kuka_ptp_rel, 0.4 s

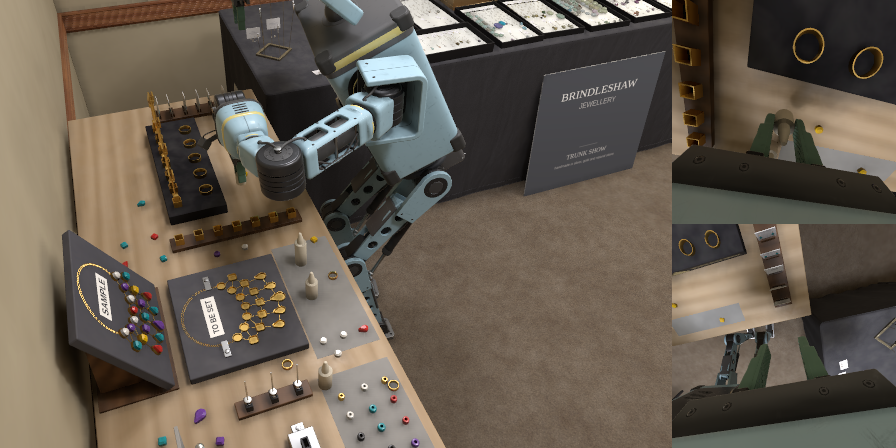R joints 152 70 -92 127 -62 106 -128, 350 -310 279, 1 1 -100, 15 -99 -1, 40. L joints 116 41 -93 122 87 -87 90, 413 151 67, -1 0 -100, 16 -99 0, 27. Torso joints 394. Base. Camera 439 1396 1033, -17 -71 -68, -98 21 2

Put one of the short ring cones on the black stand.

R: PTP_REL {A1 0.01, A2 0.09, A3 0.01, A4 0.11, A5 0.02, A6 -0.01, A7 0.03}
L: PTP_REL {A1 2.16, A2 -3.19, A3 2.55, A4 -15.06, A5 3.11, A6 -2.45, A7 -11.93}
L: GRIP(0.4)
